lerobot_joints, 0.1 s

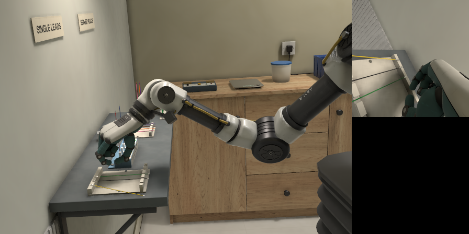R joints 32 29 97 42 -74 -26, 607 -349 883, 27 -6 -96, 85 49 21, 2, tips 17 35 106, 18 60 108, 6 43 74, -10 40 66, -22 39 59. Torso joints 276. Base. Camera 486 580 1267, -5 -96 -28, -99 7 -7
{"j1.pos": 32.1, "j2.pos": 28.9, "j3.pos": 97.4, "j4.pos": 42.1, "j5.pos": -74.3, "j6.pos": -26.4, "grip.pos": 2, "thumb_x.pos": 17.0, "thumb_y.pos": 34.6, "thumb_z.pos": 106.0, "index_x.pos": 18.1, "index_y.pos": 59.7, "index_z.pos": 107.8, "middle_x.pos": 6.2, "middle_y.pos": 43.2, "middle_z.pos": 74.1, "ring_x.pos": -9.6, "ring_y.pos": 39.9, "ring_z.pos": 65.9, "little_x.pos": -21.6, "little_y.pos": 38.9, "little_z.pos": 59.3, "t1.pos": 276.3, "forward.pos": 0.0, "left.pos": 0.0, "turn_left.pos": 0.0}

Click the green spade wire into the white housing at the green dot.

{"j1.pos": 36.2, "j2.pos": 21.0, "j3.pos": 94.8, "j4.pos": 24.1, "j5.pos": -82.6, "j6.pos": -4.2, "grip.pos": 1, "thumb_x.pos": 17.0, "thumb_y.pos": 34.4, "thumb_z.pos": 106.5, "index_x.pos": 18.1, "index_y.pos": 59.4, "index_z.pos": 107.6, "middle_x.pos": 6.1, "middle_y.pos": 43.7, "middle_z.pos": 73.8, "ring_x.pos": -9.6, "ring_y.pos": 39.9, "ring_z.pos": 66.0, "little_x.pos": -21.5, "little_y.pos": 38.8, "little_z.pos": 59.3, "t1.pos": 276.3, "forward.pos": 0.0, "left.pos": 0.0, "turn_left.pos": 0.0}
